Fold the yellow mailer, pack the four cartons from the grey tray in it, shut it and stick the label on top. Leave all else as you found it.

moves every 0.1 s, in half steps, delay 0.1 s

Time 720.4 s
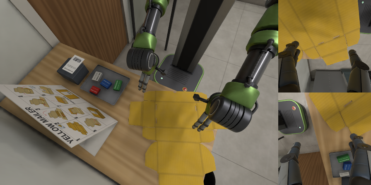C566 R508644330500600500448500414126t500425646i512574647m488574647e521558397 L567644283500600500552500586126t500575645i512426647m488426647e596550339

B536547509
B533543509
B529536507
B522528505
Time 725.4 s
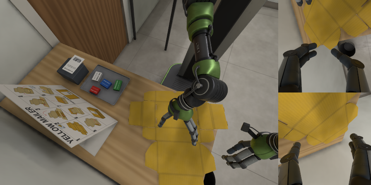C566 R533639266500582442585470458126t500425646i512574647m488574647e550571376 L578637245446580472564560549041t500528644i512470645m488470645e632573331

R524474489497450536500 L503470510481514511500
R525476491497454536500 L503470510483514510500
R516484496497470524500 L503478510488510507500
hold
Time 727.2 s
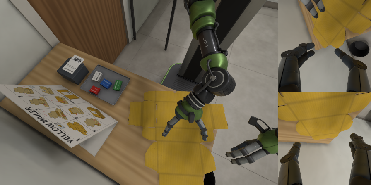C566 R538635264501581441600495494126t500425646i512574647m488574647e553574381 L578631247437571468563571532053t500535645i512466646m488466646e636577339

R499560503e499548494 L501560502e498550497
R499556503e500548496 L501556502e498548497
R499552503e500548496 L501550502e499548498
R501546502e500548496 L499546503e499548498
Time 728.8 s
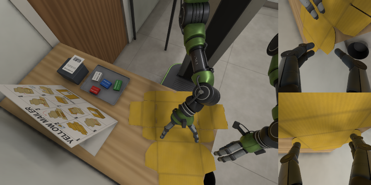C566 R538656262501582442600495494126t500425646i512574647m488574647e553594380 L578652247437571468563571532053t500535645i512466646m488466646e637598339

R498538464509500500500
R498540480506500499500
R499534494
R499520503
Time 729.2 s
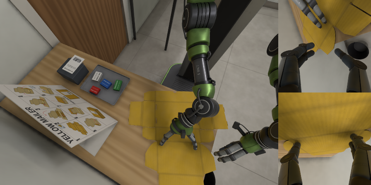C566 R537663256501585447600495494126t500425645i512574647m488574647e553587367 L578652247437571468563571532053t500535645i512466646m488466646e636598339

hold
R499512507
hold
hold
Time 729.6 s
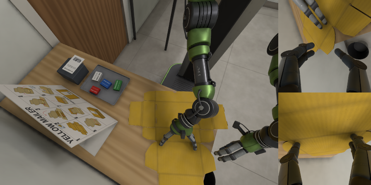C566 R537664255500584446600496494126t500424645i512574647m488574647e553586365 L578652247437571468563571532053t500535645i512466646m488466646e636598339

R491512512502510499500t500502501 L484500493500510500500
R481512520502520499500 L467500486500520500500
R473512526502526499500 L454500480500526500500
R470512528501530497500 L453500481499528498500
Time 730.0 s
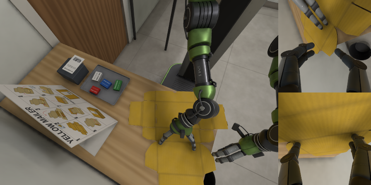C566 R536664256496584446599496487126t500425646i512576646m488574647e553585365 L575652245434570473565571527053t500535645i512466646m488466646e635597336

R470512528501532497500i500496502 L453498481499530498500
R470510528501532497500 L454498480500530500500
R470510528503532496500i500495502 L454498480500528500500
R469510526503532496500t500499500i500493503 L454500480500528500500
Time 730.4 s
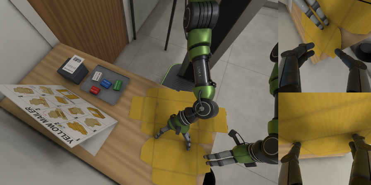C566 R531664260487584448595496470126t500426646i512578645m488574647e553585365 L566652242431571486569571515053t500535645i512466646m488466646e630592327

R471510525501530497500 L453500481499528498500
R473510526501528497500t500499499i500493502 L455498481499528498500
R480510522501522497500t500499499i500493502 L470498487
L485498494500508500500
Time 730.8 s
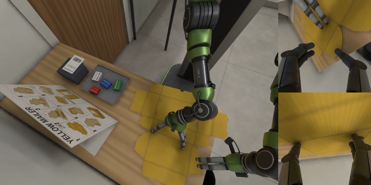C566 R526664263479584451589496454126t500425646i512576646m488574647e552584363 L558652238429571498571571502053t500535645i512466646m488466646e624585317

Ri500493503
Ri500493503
Ri500492503
R496508509t500499500 L499498503
R498496508502500499500i500492503
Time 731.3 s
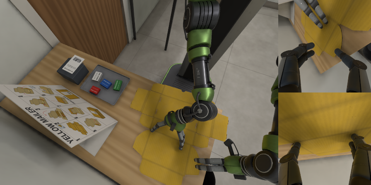C566 R525664263477584451587495452126t500425645i512575646m488574647e552584362 L557652238429571499571571501053t500535645i512466646m488466646e622583314

R501486506502496499500
R514484497500484500500i500493503
R524492486499474498500i500498501
R524508489499478498500i500504499
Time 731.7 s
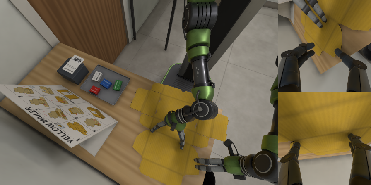C566 R526662263481585451590496457126t500424645i512568649m488574647e552585365 L557653238429571499571571501053t500535645i512466646m488466646e622583314

R513522495t500501500i500506498
R503520501
R500514504
Ri500502499
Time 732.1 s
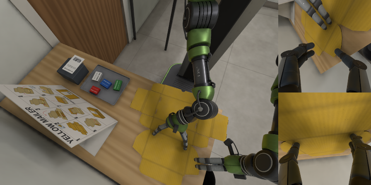C566 R529664261485585449593495463126t500423644i512573647m488574647e552585364 L557652238429571499571571501053t500535645i512466646m488466646e622583314

R500514504
Rt500503502i500502499
Ri500502499
R498514505500500500500t500504502
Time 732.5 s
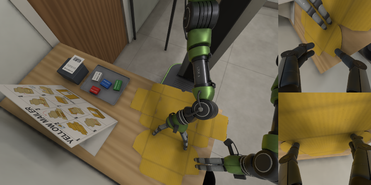C566 R529664261484585449593495463126t500423645i512574647m488574647e553584364 L557652238429571499571571501053t500535645i512466646m488466646e622583314

R491514509500508500500t500505502 L501498502
R486512512500516500500 L503500501
R481512515501524497500 L505500502500498500500
R478512519500526496500i500498501 L505500502
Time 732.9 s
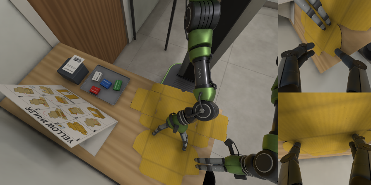C566 R528664261480584450591497458126t500426646i512577645m488574647e553583362 L558652238429571499571571501053t500535645i512466646m488466646e622583314

R483514519500520496500i500497501
R489514517i500497501
Rt500499500i500496502
Ri500495502 L499498503
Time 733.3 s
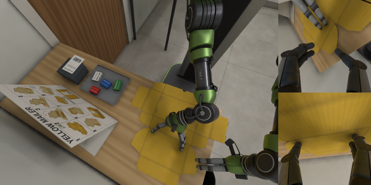C566 R525664262475584452587497450126t500428647i512577645m488574647e553582360 L559652238429571498571571502053t500535645i512466646m488466646e623584315

Rt500498499
Ri500494502
Rt500498499 L500502504500498500500
R495518512502504495500t500497499i500494503 L503516514500490500500
R495522512t500497499i500493503 L504532523500484500500
L498538522
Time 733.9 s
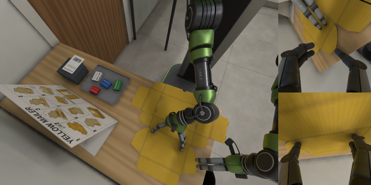C566 R525664262475584452587497450126t500427646i512576645m488574647e553581360 L559653238429571497571571503053t500535645i512466646m488466646e623585316

Ri500493503 L488532511
Rt500497499i500493503 L480518502500498500500
Ri500492503 L474508498
Rt500497498 L471502498
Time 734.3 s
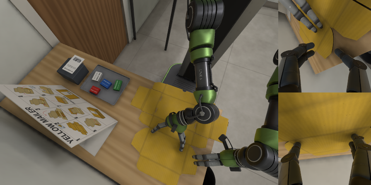C566 R526664262476584452587496450126t500426646i512576646m488574647e553581359 L558659241429570493570571507052t500535645i512466646m488466646e623586318

Ri500492503 L470502499
hold
Ri500491503 Lt500502500
L492502502
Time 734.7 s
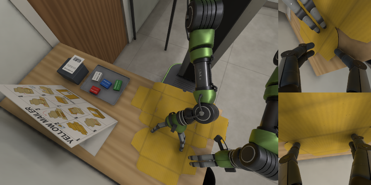C566 R526664262476584452586496450126t500424645i512575646m488574647e553581359 L554659240430571493571571507052t500535645i512466646m488466646e620583316

Lt500502501
R494522515t500499500
hold
Rt500500501i500491503 L491498500
L489494501
L488488502
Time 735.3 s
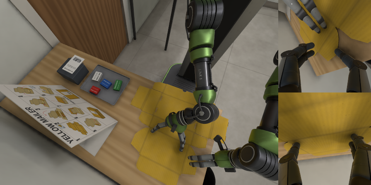C566 R526664262476584452587496450126t500424645i512575646m488574647e552581359 L554659240430571493571570507053t500536645i512466646m488466646e620583315

L488480502
Rt500501500 L485470506t500498500
L482464508t500496500
L483472507t500494500
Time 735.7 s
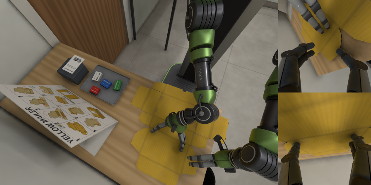C566 R526664262476584452586496450126t500424645i512574646m488574647e553581359 L552656240430571493571570507058t500541646i512466646m488466646e620584316

L491486505500500500500
Ri500490504 Lt500499499
Rt500501501
L498500501
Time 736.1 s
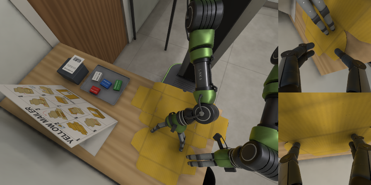C566 R525664262476584452586496450126t500424645i512575646m488574647e553581359 L550652241430571493571570507052t500535646i512466646m488466646e620584317

Ri500489504 L501500502
L517500502
Rt500502500 L534504504
L541514500
L535528497
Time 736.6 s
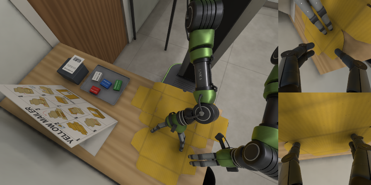C566 R525664262476584452586496450126t500424645i512575646m488574647e553581359 L553652241430571493571571507053t500535645i512466646m488466646e621586318

L516534496
Rt500503501 L501532497
Ri500488504 L486520499
Rt500503502 L477510499
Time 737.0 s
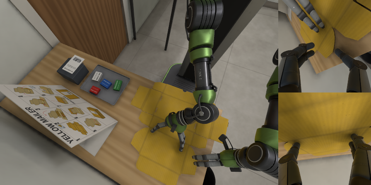C566 R525664262476584452586496450126t500424645i512575646m488574647e552581359 L557658241430571493570571507053t500535645i512466646m488466646e623586318

L472502499
L474500498
Rt500504502 L481500499
L489500501
